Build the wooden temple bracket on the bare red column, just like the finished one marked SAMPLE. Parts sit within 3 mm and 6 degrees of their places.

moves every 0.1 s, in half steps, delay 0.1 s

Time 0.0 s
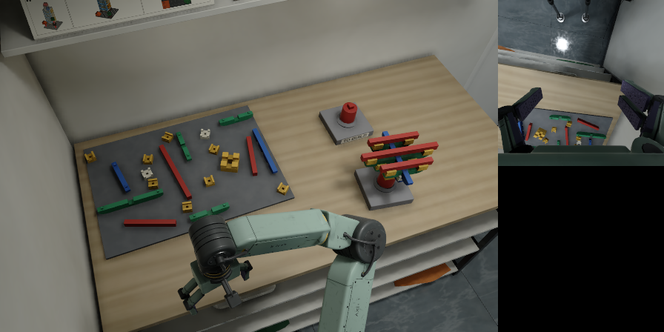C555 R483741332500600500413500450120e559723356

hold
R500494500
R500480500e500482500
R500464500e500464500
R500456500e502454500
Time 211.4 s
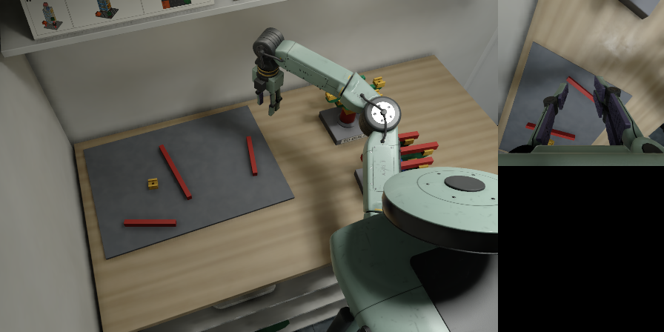C555 R514766496503600504576500435044e583722443

R399528448502470500500
R399528450502470500500
R399528450502470500500
R401530452502470500500
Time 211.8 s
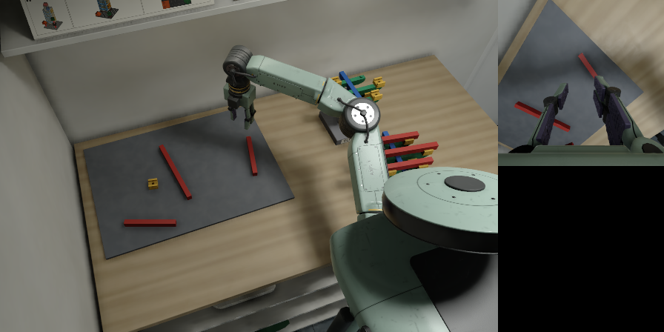C555 R491772484503600506589500455044e570725443

R399532450502470500500
R397532449502470500500
R399532450504472500500
R399532450504472500500
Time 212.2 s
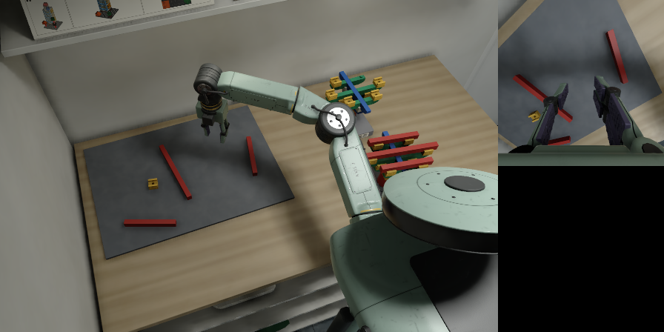C555 R473778475502600507596500473045e554729442

R399534450504472500500
R399534450502474500500
R399534452502476500500
R403536452502476502500
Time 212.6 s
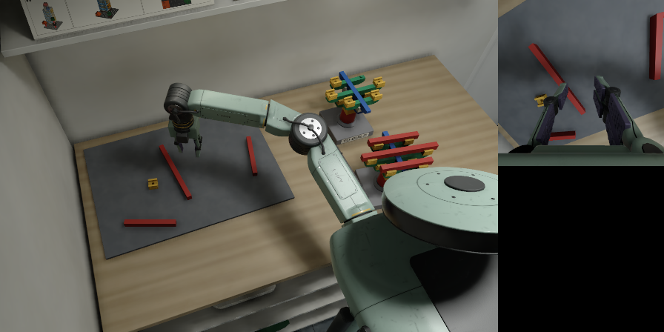C555 R452785464501600510600499492044e536734436

R405536452504476502500
R414536459504480502500
R426532463502484502500
R443530474502488502500
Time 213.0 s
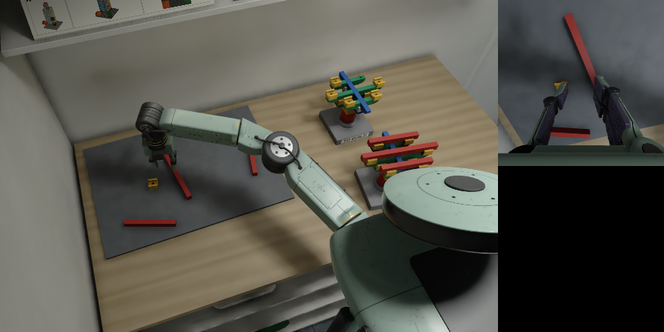C555 R430793453499599511599499511044e518740425

R457526479502492502500
R475524488502496500500
R488518497502498500500
R496514502
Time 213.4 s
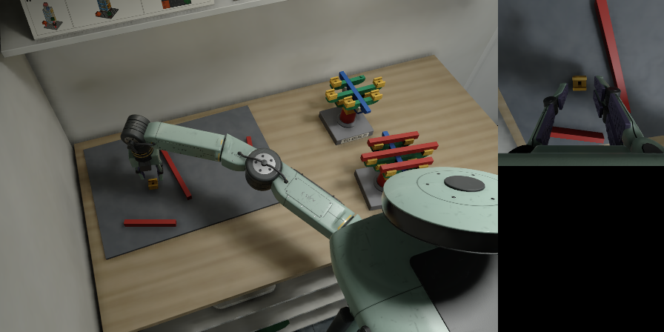C555 R421799448498599512599500517044e509745416

hold
R500502500
hold
hold
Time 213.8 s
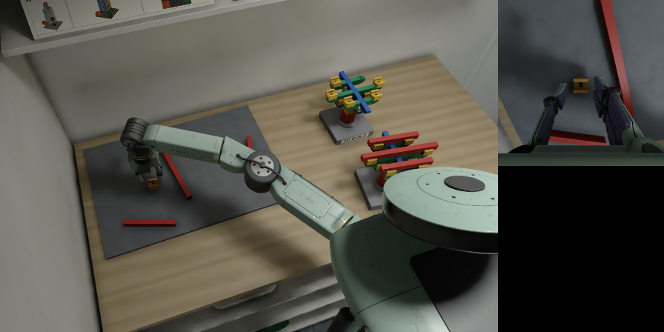C555 R420801448498599512598500517045e508746415

hold
R500512496
R502526494500498500500
R502538496
R500536498
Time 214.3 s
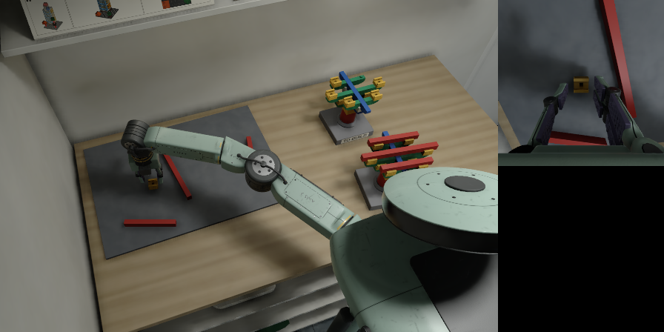C555 R421803448498599512598500518044e509747417

R500530498
R500524500
hold
hold
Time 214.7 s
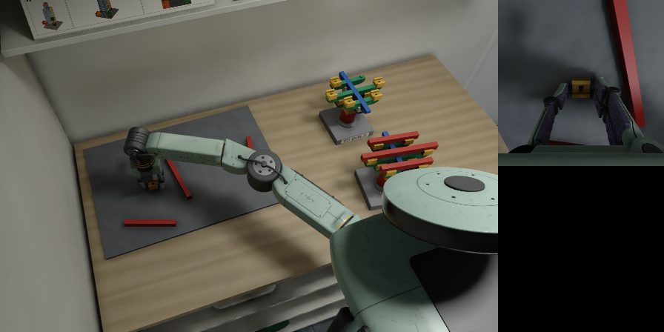C555 R421809447498599512598500518045e510750418

R500500500
R500500500500500500460
R500500500500500500460
R500500500500500500460
R500500500500500500460
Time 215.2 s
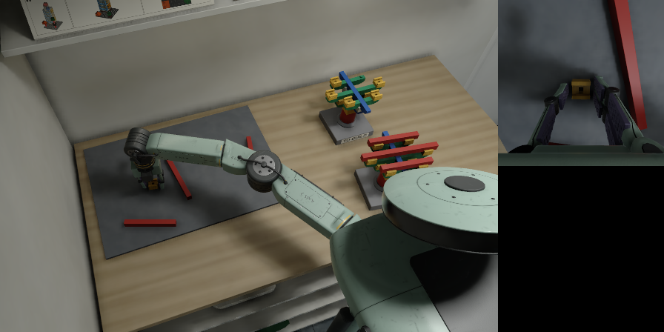C555 R421810447498599512598500518040e510750418

hold
hold
hold
hold
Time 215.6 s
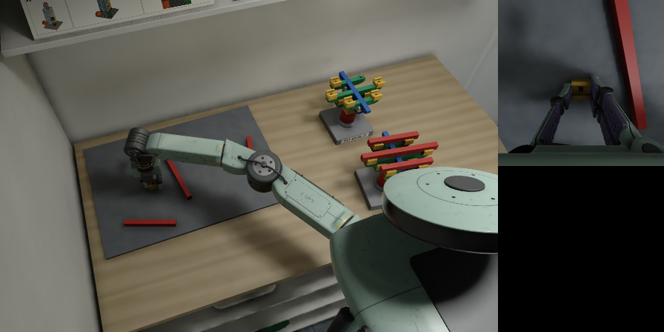C555 R421810448498599512598500518030e510750418

hold
hold
R506484502
R512470505
